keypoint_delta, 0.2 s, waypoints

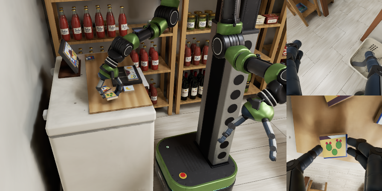R -164 629 1014, -2 100 -3, 87 4 50, 48, tips 0 -33 145, 12 33 147, -12 33 147. L 301 525 544, -38 67 -63, -78 13 61, 126, tips 0 75 145, 12 -74 147, -12 -74 147. Base. Camera 1536, 0 53 85, 100 1 0

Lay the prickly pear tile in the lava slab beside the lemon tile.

R520481538479485484460501448t500517496i500486497m500486497 L500500500500500500500500500 B500500500
